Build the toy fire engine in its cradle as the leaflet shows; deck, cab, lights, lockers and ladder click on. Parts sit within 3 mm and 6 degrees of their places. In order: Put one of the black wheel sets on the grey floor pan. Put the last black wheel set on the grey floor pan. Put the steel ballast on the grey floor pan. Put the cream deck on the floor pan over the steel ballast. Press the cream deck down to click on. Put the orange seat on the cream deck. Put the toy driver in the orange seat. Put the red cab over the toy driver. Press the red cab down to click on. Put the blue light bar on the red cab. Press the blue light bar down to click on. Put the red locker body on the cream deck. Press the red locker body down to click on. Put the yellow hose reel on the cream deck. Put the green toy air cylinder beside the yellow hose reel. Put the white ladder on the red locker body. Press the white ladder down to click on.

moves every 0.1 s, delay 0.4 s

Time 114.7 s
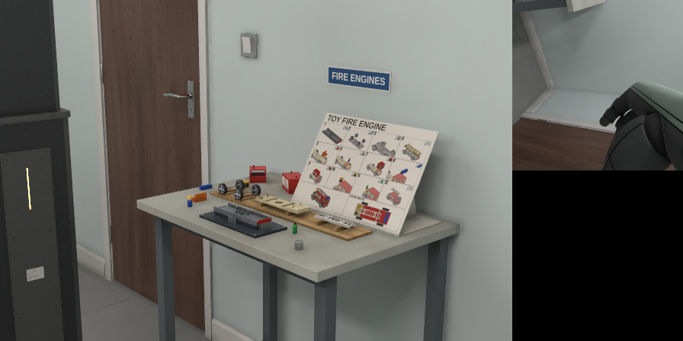C514 R273603905560565548438499579070t520495649i519616650m508553589r487548580e298607793

R501500500 B500500473
B500500469
R501500500500501500500 B500500465
B500500461
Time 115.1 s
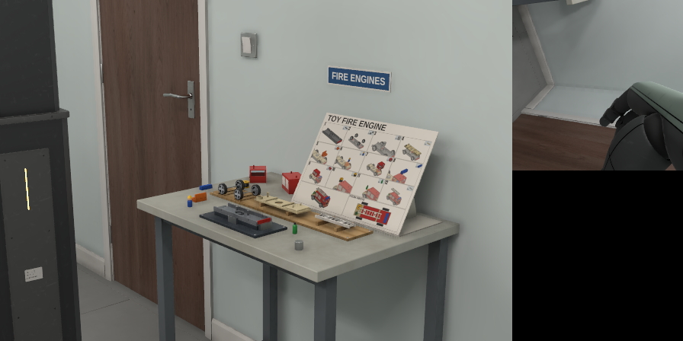C514 R278603907561565546441499580070t520495649i519616650m508553589r487548580e299607794

B500500456
R501499500 B500500452
B500500449
B500500446
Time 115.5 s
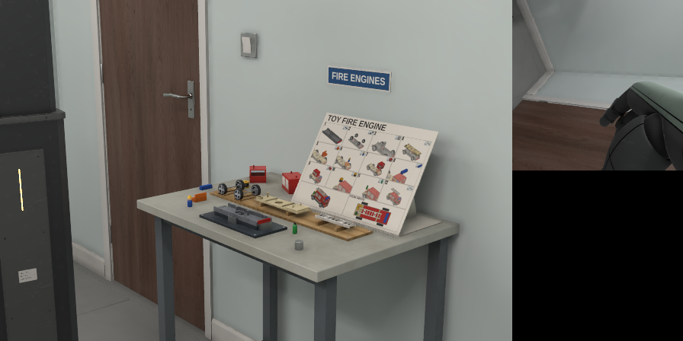C514 R293603911565565540449499586070t520495649i519616650m508553589r487548580e304607797

B500500443
B500500440
B500500437
B500500435
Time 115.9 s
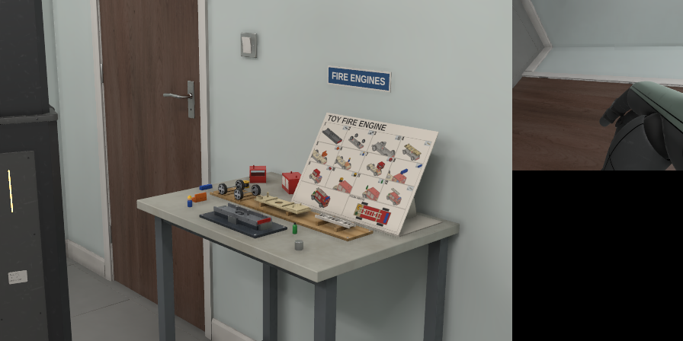C514 R318603914570565529462499593070t520495649i519616650m508553589r487548580e312607800

R501500500 B500500434
B500500432
B500500431
B500500430
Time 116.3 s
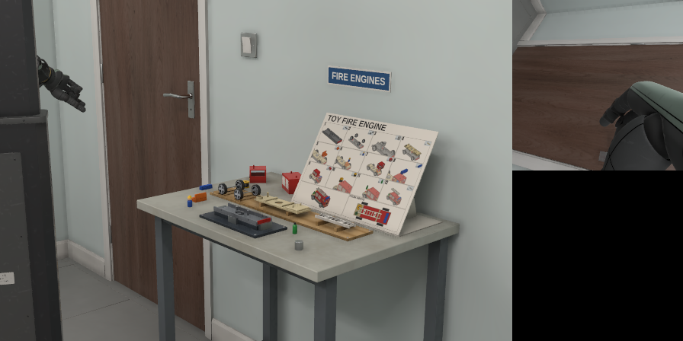C514 R349603914575565516479499598070t520495649i519616650m508553589r487548580e322607802

B500500430
B500500430
B500500430
B500500430
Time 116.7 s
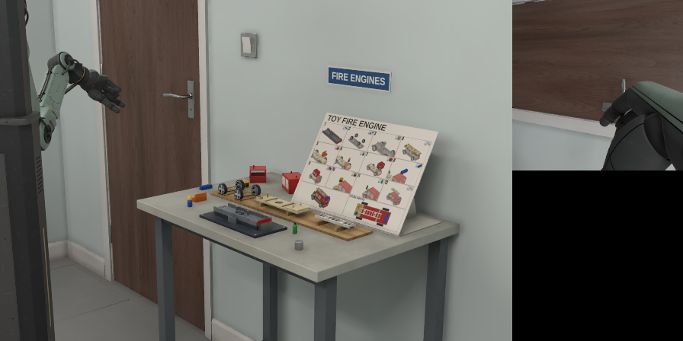C514 R383603906576565500500499600070t520495649i519616650m508553589r487548580e334607802

B500500432
B500500433
B500500435
B500500437
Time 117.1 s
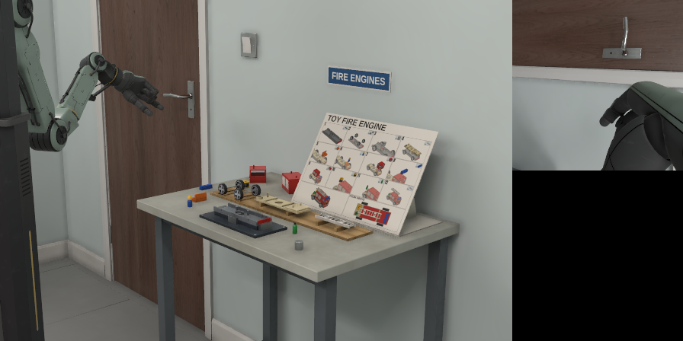C514 R417603891575565484522499598070t520495649i519616650m508553589r487548580e346607800

R499500500 B500500439
B500500442
B500500445
B500500448
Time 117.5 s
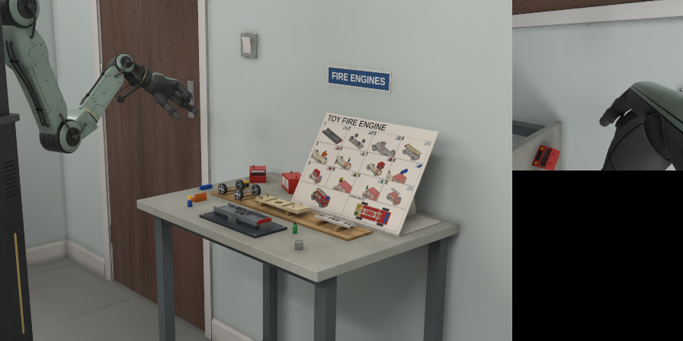C514 R445603870570565469541499591070t520495649i519616650m508553589r487548580e357607795

B500500451
B500500455
B500500460
B500500464
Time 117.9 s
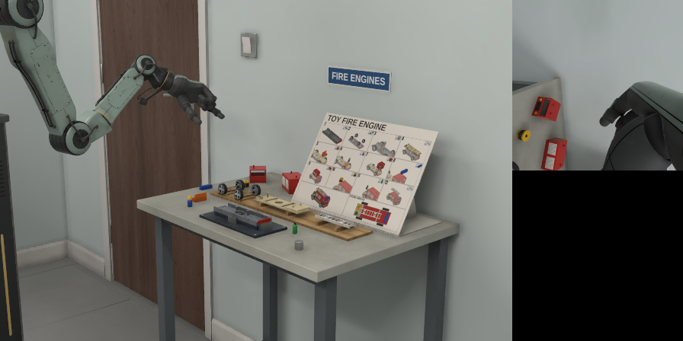C514 R465603847563565457557499582070t520495649i519616650m508553589r487548580e365607790

R499500501 B500500468
B500500473
B500500478
B500500482
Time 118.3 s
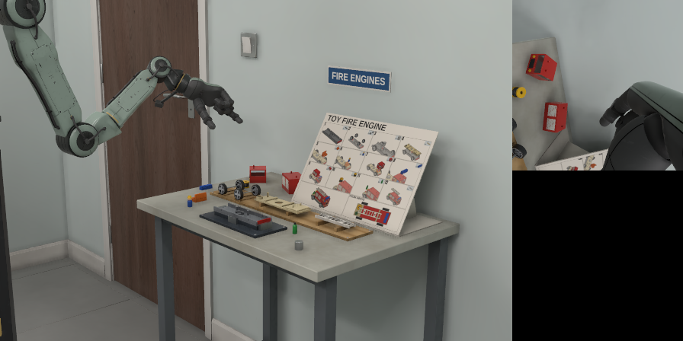C514 R478603827557565449568499574070t520495649i519616650m508553589r487548580e371607784

R500500501 B500500487
B500500492
hold
hold
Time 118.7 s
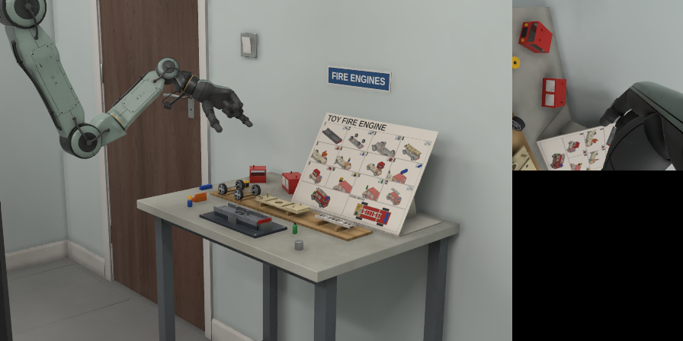C514 R484603814552565444574499568070t520495649i519616650m508553589r487548580e374607780

hold
R501507500
R503516500
R506525500
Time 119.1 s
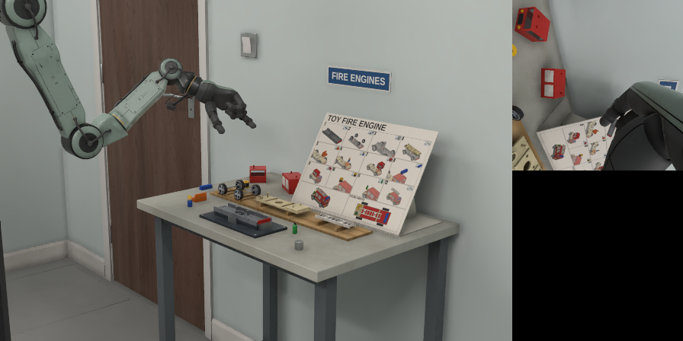C514 R486603810550565443576499566070t520495649i519616650m508553589r487548580e375607779

R508531501
R509537502
R510541502
R509543501500501500500
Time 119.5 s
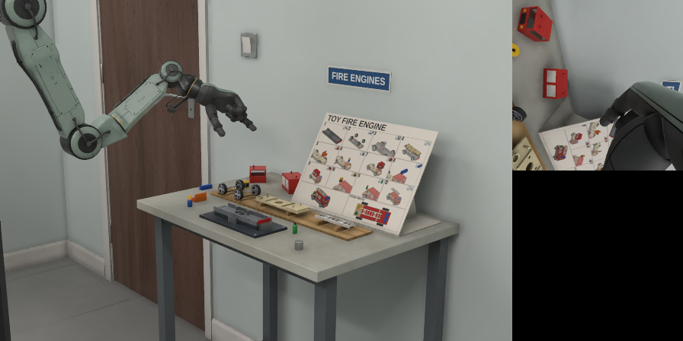C514 R486607810550565443576499566070t520495649i519616650m508553589r487548580e375608779

R507543500
R505539500
R503533500
R501525500
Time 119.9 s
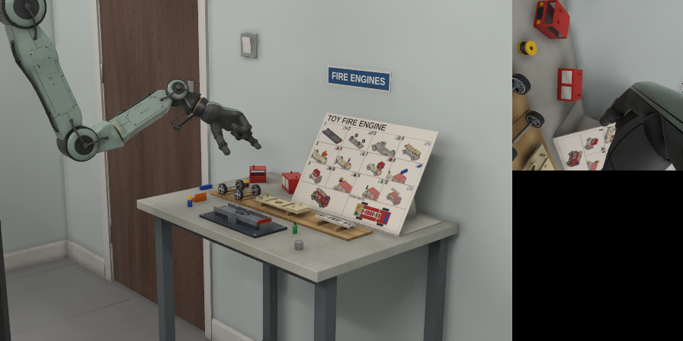C514 R490622811550564442576500565070t520495649i519616650m508553589r487548580e373609777

R500517500
R500509500
hold
hold
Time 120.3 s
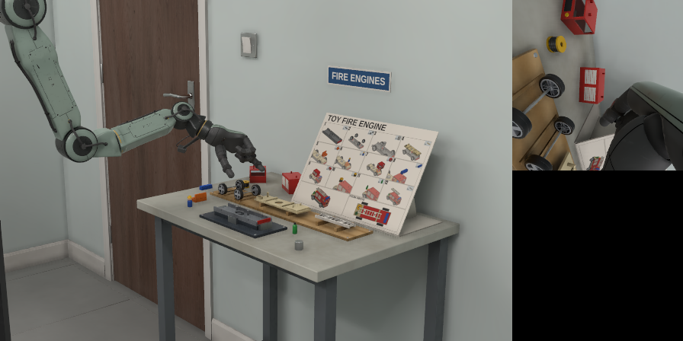C514 R493639811549564441577500564070t520495649i519616650m508553589r487548580e372609776

hold
R500505500
R500511500
R500515500500500499500
